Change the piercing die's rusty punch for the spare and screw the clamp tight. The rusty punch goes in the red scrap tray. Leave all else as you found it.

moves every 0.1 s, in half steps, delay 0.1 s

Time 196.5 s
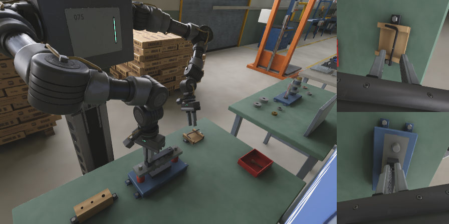C534 R490635376500600500419500559008e449541339 L544652454518586452451550571030e552553535

R499502498500632500500e500500500
R499502498500632500500e499498498
R499502498500632500500
R499502498500630500500
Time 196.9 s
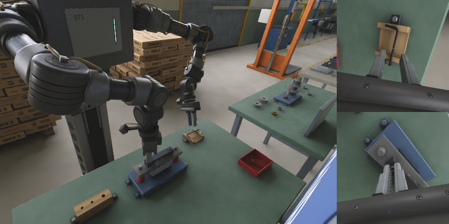C534 R490635376500600500493500600008e449542339 L544652454518586452451550571030e552553535

R499502498500606500500e493520498
R499502498500560500500
hold
hold
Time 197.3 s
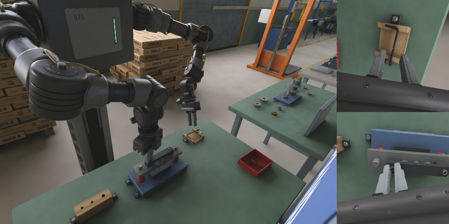C534 R490635376500600500557500582008e448544339 L544652454518586452451550571030e552553535

hold
R499500498500450500510
R499500498500400500508
R499500498500368500500
